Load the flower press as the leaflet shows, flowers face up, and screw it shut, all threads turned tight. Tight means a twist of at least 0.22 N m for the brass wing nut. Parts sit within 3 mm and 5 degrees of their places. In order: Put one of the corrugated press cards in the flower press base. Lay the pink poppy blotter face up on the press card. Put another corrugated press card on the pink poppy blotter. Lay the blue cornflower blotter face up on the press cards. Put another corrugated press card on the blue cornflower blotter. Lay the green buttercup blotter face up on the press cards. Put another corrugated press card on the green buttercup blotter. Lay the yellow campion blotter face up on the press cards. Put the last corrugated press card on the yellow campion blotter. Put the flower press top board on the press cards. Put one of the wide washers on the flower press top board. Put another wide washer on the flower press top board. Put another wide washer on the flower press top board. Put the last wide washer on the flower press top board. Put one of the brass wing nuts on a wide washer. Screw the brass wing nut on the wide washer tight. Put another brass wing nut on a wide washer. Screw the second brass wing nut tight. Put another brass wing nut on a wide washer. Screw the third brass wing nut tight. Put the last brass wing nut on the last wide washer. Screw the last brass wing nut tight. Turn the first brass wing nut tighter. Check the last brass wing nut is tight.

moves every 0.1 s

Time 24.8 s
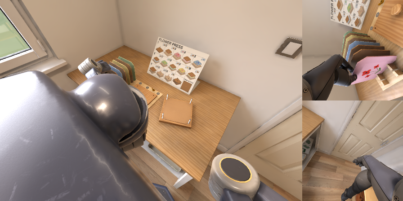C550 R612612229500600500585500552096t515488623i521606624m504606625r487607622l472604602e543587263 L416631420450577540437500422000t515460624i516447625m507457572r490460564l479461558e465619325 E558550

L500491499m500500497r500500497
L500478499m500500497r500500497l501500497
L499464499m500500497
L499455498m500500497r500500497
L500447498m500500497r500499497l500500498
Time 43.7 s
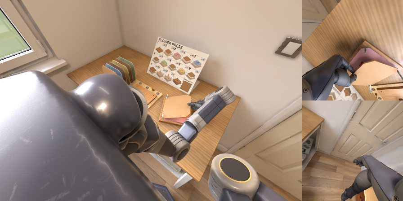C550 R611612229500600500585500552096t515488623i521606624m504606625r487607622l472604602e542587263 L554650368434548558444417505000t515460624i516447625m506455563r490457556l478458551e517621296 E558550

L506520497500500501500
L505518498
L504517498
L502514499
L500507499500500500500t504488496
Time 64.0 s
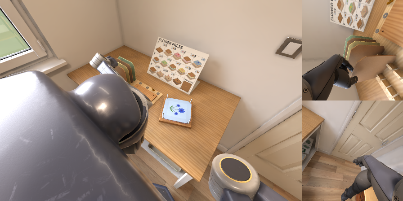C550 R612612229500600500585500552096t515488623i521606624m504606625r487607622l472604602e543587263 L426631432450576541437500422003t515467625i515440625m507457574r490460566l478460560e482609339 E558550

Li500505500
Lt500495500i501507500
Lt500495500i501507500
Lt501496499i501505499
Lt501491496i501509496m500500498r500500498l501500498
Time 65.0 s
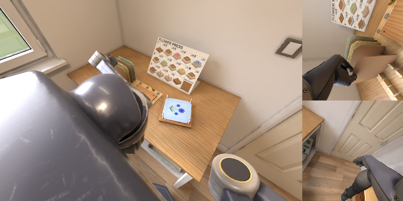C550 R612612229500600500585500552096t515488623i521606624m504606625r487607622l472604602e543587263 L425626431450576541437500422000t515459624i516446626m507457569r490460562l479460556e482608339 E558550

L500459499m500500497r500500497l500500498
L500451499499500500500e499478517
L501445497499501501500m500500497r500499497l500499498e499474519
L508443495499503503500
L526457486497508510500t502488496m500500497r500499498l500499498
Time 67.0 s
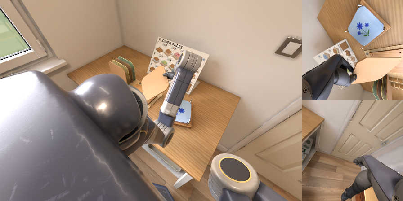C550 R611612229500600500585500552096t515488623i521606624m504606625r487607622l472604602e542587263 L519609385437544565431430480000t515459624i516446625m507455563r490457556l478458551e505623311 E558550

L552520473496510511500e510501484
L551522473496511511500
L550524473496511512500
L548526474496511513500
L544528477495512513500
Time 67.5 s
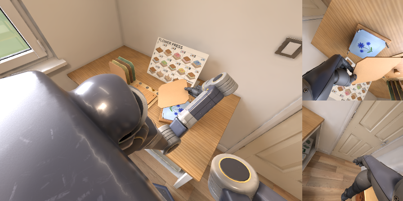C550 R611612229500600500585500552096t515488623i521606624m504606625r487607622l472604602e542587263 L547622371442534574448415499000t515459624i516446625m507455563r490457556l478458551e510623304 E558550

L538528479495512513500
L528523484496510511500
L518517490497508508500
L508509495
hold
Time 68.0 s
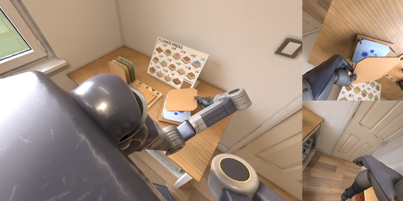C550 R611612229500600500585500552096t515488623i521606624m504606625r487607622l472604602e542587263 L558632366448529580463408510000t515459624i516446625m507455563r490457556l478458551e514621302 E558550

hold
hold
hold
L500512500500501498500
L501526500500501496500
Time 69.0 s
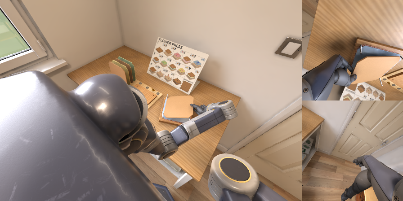C550 R611612229500600500585500552096t515488623i521606624m504606625r487607622l472604602e542587263 L557651367450530582460409509000t515459624i516446625m507455563r490457556l478458551e507625299 E558550

L491511501501500505500
L495509500501500505500
L500509499502500506500
L501510499502500506500
L501510499502500506500
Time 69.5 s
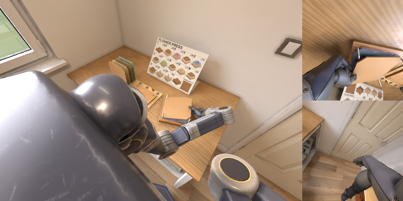C550 R611612229500600500585500552096t515488623i521606624m504606625r487607622l472604602e542587263 L556656367448522582471405506000t515459624i516446625m507455563r490457556l478458551e508625300 E558550

L502509499501500506500
L502507499501500505500
L501503499
hold
L500499499500500500500
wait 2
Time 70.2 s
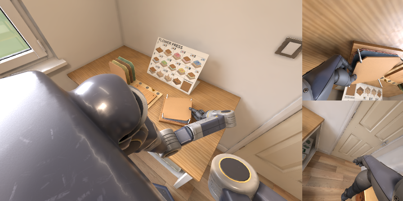C550 R611612229500600500585500552096t515488623i521606624m504606625r487607622l472604602e542587263 L557659367446517583476403505000t515460624i516446625m507455563r490457556l478458551e510624300 E558550

Lt503490497i502510497
Lt501497499i501503499
Lt500501500i500499500
Lt500502500i500498500
Lt500503500i499497500
Lt500504500i499496500
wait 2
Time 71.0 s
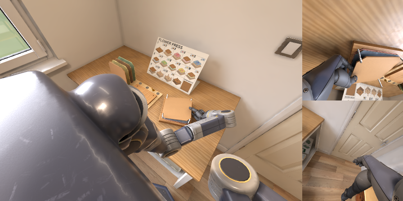C550 R611612229500600500585500552096t515488623i521606624m504606625r487607622l472604602e542587263 L557659367446517583476403505001t515465624i516441625m507455563r490457556l478458551e511624300 E558550

hold
hold
L500499499
L506499497
L512499496
L514500496
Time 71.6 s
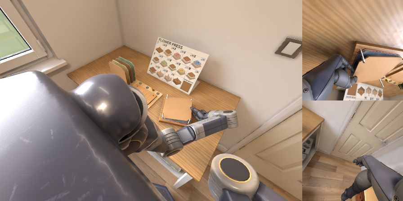C550 R611612229500600500585500552096t515488623i521606624m504606625r487607622l472604602e542587263 L560659366446517582476403505003t515465624i516440626m507455563r490457556l478458551e513622301 E558550

L512500496
L506499497m500500502r500501502l500501501
Lt500501500m500503504r501503503l501503503
Li500499500m500501507r500501505l500501504
Lt500502500m500500504r500501503l501501503
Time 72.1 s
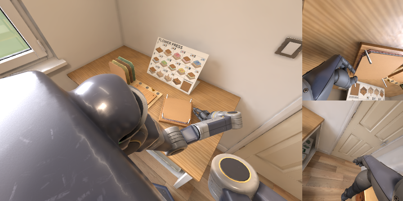C550 R611612229500600500585500552096t515488623i521606624m504606625r487607622l472604602e542587263 L563659365446517583476403505002t515466624i516440626m507458567r490459559l478461553e516620301 E558550

Lm500500503r500499505l500499504
Lm499500502r500501505l501501505
L501492499r500501505
L504479498m500500502
L505464499500499499500m500500502
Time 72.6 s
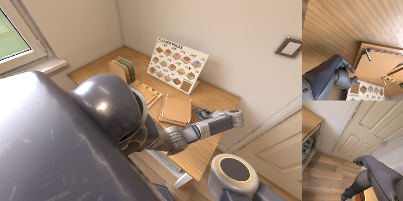C550 R611612229500600500585500552096t515488623i521606624m504606625r487607622l472604602e542587263 L564655365446517583476403505004t515467624i516439626m506457571r490460566l479461559e517620301 E558550

L503452501501498497500m500500502
L492450510503494492500m500500502
L475457523505489486500m500499502
L461466533506487483500
L455473536505487483500
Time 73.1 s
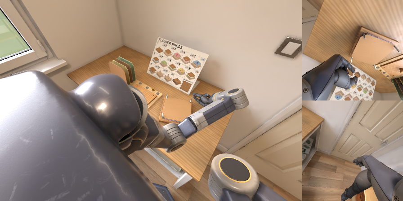C550 R611612229500600500585500552096t515488623i521606624m504606625r487607622l472604602e542587263 L555632374439524576458410495004t515467624i516439626m506457574r490460566l479461559e514620305 E558550

L454477537505488485500e487505507
L454479537505489486500e489504507
L454481537505490487500
L453484538505491488500
L452486538504491488500
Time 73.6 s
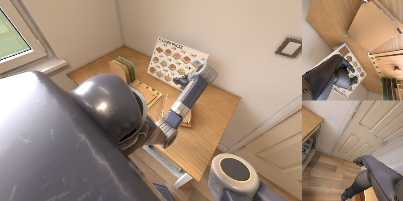C550 R611612229500600500585500552096t515488623i521606624m504606625r487607622l472604602e542587263 L530621395433536565438425477005t515467624i516439626m506456574r490460566l479461559e507622310 E558550

L452487538504491488500
L452488538504492488500
L452488538504492488500
L452490537504492489500
L452492538504491489500
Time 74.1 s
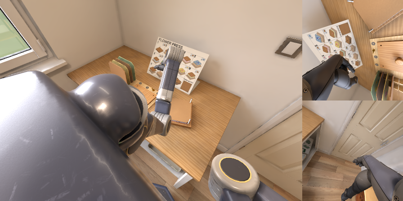C550 R611612229500600500585500552096t515488623i521606624m504606625r487607622l472604602e542587263 L506616414432547557428442463005t515467624i516439626m506456574r490460566l479461559e503618321 E558550

L452493538505491488500
L452494538505492487500
L451496538505491487500
L451497538505491487500e488479527
L451500538505490486500
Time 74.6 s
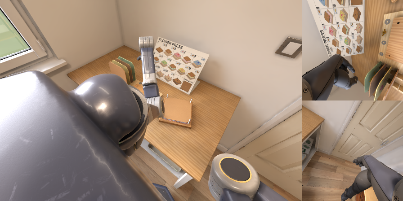C550 R611612229500600500585500552096t515488623i521606624m504606625r487607622l472604602e542587263 L476614439436560548425465444005t515467624i516439626m506456574r490460566l479461559e497609336 E558550

L452503537505489485500
L454506536505489484500
L457510533506488483500
L465511526506489485500
L477511518505491488500
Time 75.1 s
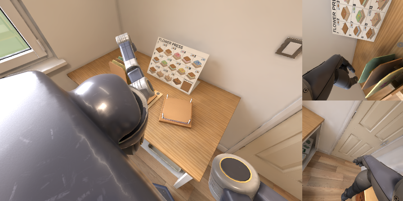C550 R611612229500600500585500552096t515488623i521606624m504606625r487607622l472604602e543587263 L452619458446574541433493426005t515467624i516439626m506456574r490460566l479461559e484595348 E558550

L488508510503495492500
L497503503502498496500
L500500499
hold
hold
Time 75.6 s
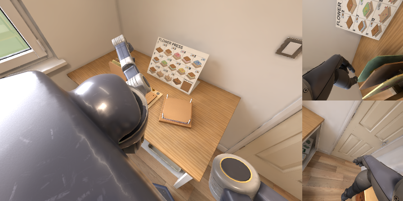C550 R612612229500600500585500552096t515488623i521606624m504606625r487607622l472604602e543587263 L449621461450576541437500422005t515467624i516439626m506456574r490460566l479461559e481593350 E558550

hold
L499507498
L499514498
L500515498
L500512499
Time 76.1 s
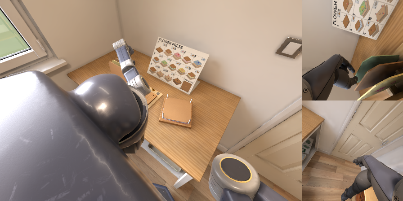C550 R612612229500600500585500552096t515488623i521606624m504606625r487607622l472604602e543587263 L449627461450576541437500422005t515467624i516439626m506456574r490460566l479461559e481595349 E558550

L500511499
L500510498
L500505498
L499501498
hold
hold
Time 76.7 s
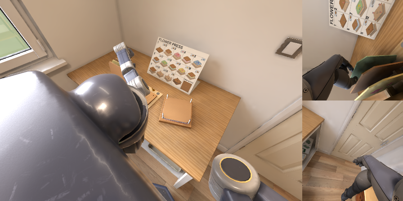C550 R612612229500600500585500552096t515488623i521606624m504606625r487607622l472604602e543587263 L449631461450576541437500422005t515467624i516439626m506456574r490460566l479461559e480596348 E558550

Lt500497500i500505500
Lt500496500
Li500506500
Lt500496500i501506500
Lt500496500i501506499
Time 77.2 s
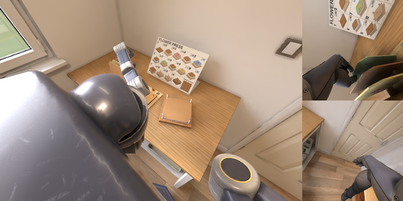C550 R612612229500600500585500552096t515488623i521606624m504606625r487607622l472604602e543587263 L449631461450576541437500422000t515463624i516446626m506456574r490460566l479461559e480596348 E558550

hold
Lt500499500
Lt501493497i501508497m500500499r500500499l500500499
Lt501488495i502514495m500500497r500500497l501500497
Lt502486494i503515494
Lt501487495m500500497r500500497
Lm500500497r500500497l501500497
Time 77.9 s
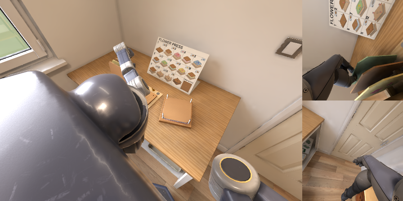C550 R612612229500600500585500552096t515488623i521606624m504606625r487607622l472604602e543587263 L449631461450576541437500422000t516462624i519449625m506456571r490460563l479461557e480596348 E558550

Lm500500497
Lm500500497r500500497
Lm500500497r500499497l500500498
hold
Lt501486495m500500497r500499498l500499498
L501499498
Lm500500497r500499498
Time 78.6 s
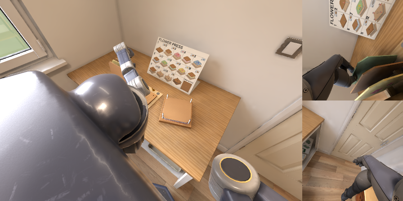C550 R612612229500600500585500552096t515488623i521606624m504606625r487607622l472604602e543587263 L449631461450576541437500422000t516462624i519449625m506456565r490459558l479460552e480596348 E558550

hold
Li500513495m500499498l500499499
Lr499499499
hold
L500491498
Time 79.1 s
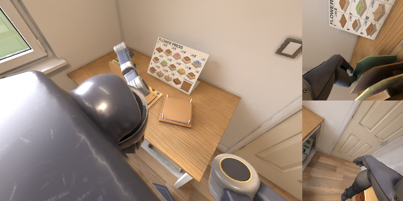C550 R612612229500600500585500552096t515488623i521606624m504606625r487607622l472604602e543587263 L449631461450577541437500422000t515461624i517449626m506455562r490458556l479459551e480596348 E558550

L499477498
L503465500500501501500
L510460502499503502500e507482508
L526466505498506505500
L546479508497510510500
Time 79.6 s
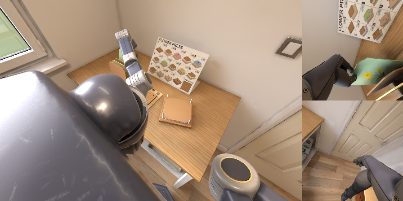C550 R612612229500600500585500552096t515488623i521606624m504606625r487607622l472604602e543587263 L458614463448574543432495427000t515461624i517449626m506455562r490458556l478459551e484590351 E558550

L559489506496512512500
L562493499496513512500
L562495490496513511500
L561497482497512511500
L559498477497511511500t503487495r500499499l500499500
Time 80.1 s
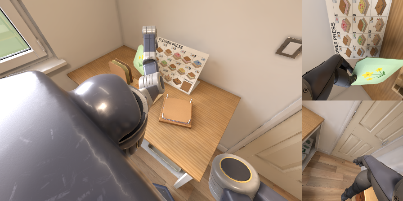C550 R611612229500600500585500552096t515488623i521606624m504606625r487607622l472604602e542587263 L489611460444566550421475444000t515461624i517449626m506455562r490458556l478459551e496590349 E558550

L557499473496511510500
L555500470496511509500
L553501466497510509500e526512481
L552502463497510510500
L550503460497511510500
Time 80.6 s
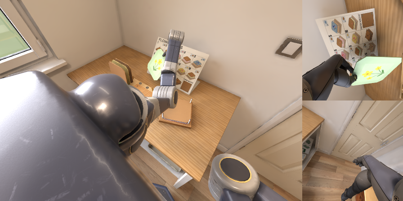C550 R611612229500600500585500552096t515488623i521606624m504606625r487607622l472604602e542587263 L522612442443558559418455465000t516461624i517448626m506455562r490457556l478458551e510597339 E558550

L547503457497510509500
L545504455496510509500
L542505453496510510500
L539506450496510510500
L536507448497511510500
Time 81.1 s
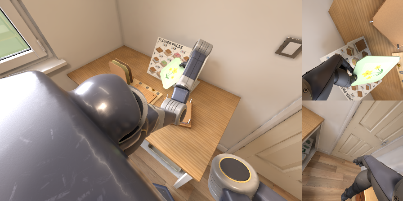C550 R611612229500600500585500552096t515488623i521606624m504606625r487607622l472604602e542587263 L546615416446551567423438485000t516461624i517448626m506455562r490457556l478458551e517605326 E558550

L532508446497511510500e510513474
L527509443496511511500
L521510440496512512500
L514511441496512511500
L506511444496511511500
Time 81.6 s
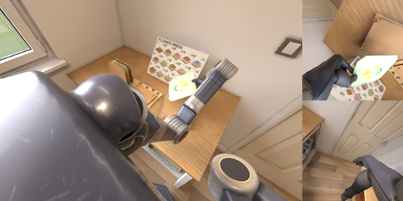C550 R611612229500600500585500552096t515488623i521606624m504606625r487607622l472604602e542587263 L558621385452545576437423506000t516461624i517448626m506455562r490457556l478458551e519615311 E558550

L500510453496510510500
L496508465497507507500
L496505479498504504500
L498502491
hold
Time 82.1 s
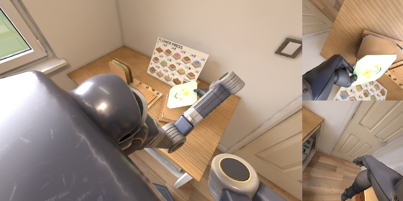C550 R611612229500600500585500552096t515488623i521606624m504606625r487607622l472604602e542587263 L558624372456543579445418515000t516461624i517448626m506455562r490457556l478458551e515620304 E558550

L499499500
hold
hold
hold
L499499500
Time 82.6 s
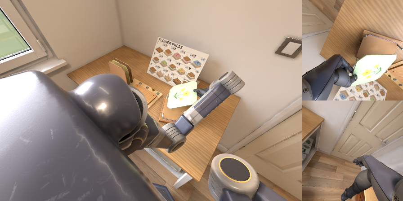C550 R611612229500600500585500552096t515488623i521606624m504606625r487607622l472604602e542587263 L557624372456544578445418515000t516461624i517448626m506455562r490457556l478458551e515620305 E558550

hold
hold
hold
L494511493498501500500
L490524488496502500500
L490530489496503500500
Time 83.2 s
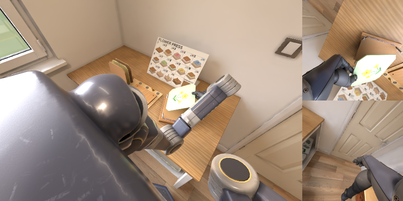C550 R611612229500600500585500552096t515488623i521606624m504606625r487607622l472604602e542587263 L555629370457546578445418518000t516461624i517448626m506455562r490457556l478458551e511622303 E558550

L492530492
L492525496499501501500
L492519499500500503500
L497518500
L504520498501500502500
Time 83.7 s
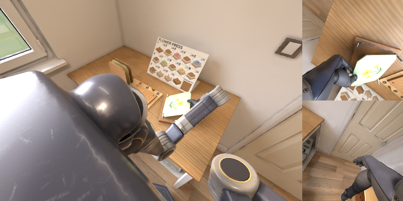C550 R611612229500600500585500552096t515488623i521606624m504606625r487607622l472604602e542587263 L552643368457546577448417520000t516461624i517448626m506455562r490457556l478458551e505626299 E558550

L508520497
L507520497500500501500
L505519497500500501500
L505519498
L504517498
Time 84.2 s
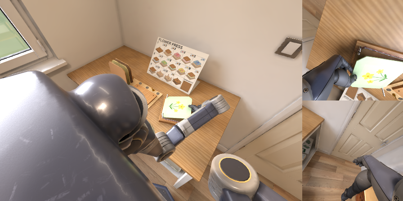C550 R611612229500600500585500552096t515488623i521606624m504606625r487607622l472604602e542587263 L556654367456544578450416520000t515461623i517448626m506455562r490457556l478458551e505627298 E558550

L502514498500501500500
L501509499
L500503499500500500500
hold
hold
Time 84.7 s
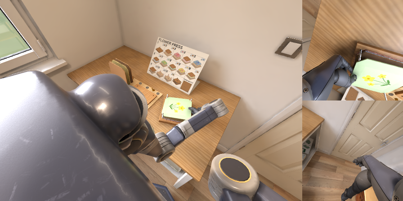C550 R611612229500600500585500552096t515488623i521606624m504606625r487607622l472604602e542587263 L557659367456544578451415520000t514461623i517448626m506455562r490457556l478458551e504627298 E558550

Lt503491497i502511496
Lt501497499i500504499
Lt500501500i500499500
Lt500502500i499498500
Lt500503500i499496500
Lt500503500i499495500
Lt501505500i498486500m500501505r500502504l501502502
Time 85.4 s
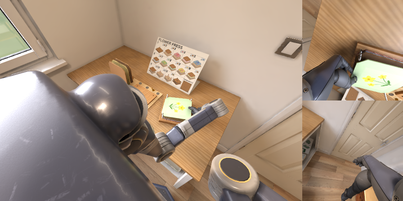C550 R611612229500600500585500552096t515488623i521606624m504606625r487607622l472604602e542587263 L557659367456544578450415520000t514466624i517447626m506455562r490457556l478458551e504627298 E558550

Lt501505501i498484500m500501506r500501504l500501503
Lt501503500i498489499m500499507r500502507l501502506
Lt501499501i500500499m500500506
L501499499i500504499m500501505r500500504l500501502
L507499498t500498500i500505499m500501504r500500502l500500502
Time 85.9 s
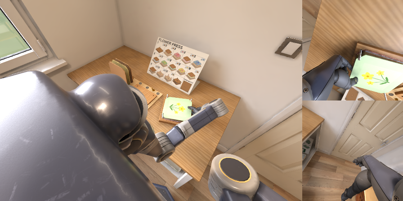C550 R611612229500600500585500552096t515488623i521606624m504606625r487607622l472604602e542587263 L557659367456544578450415520007t515469625i515436626m507456572r490459563l479461557e504627298 E558550

L512499496i500503500r500500502
L514499495r500500502
L512499496r500500502l501500502
L506499497
hold
